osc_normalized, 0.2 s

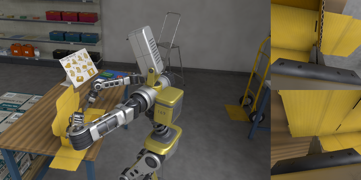R 576 56 845, 23 49 -84, -75 64 17, 0. L 381 363 851, 31 9 -95, -33 94 -2, 2. Base. Camera -433 944 1723, 47 -74 -48, -84 -54 3

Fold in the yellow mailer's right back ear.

[0.083, 0.216, -0.008, 0.048, 0.033, -0.098, 1.00, 0.000, 0.000, 0.000, 0.000, 0.000, 0.000, 1.00, 0.000, 0.000, 0.000]
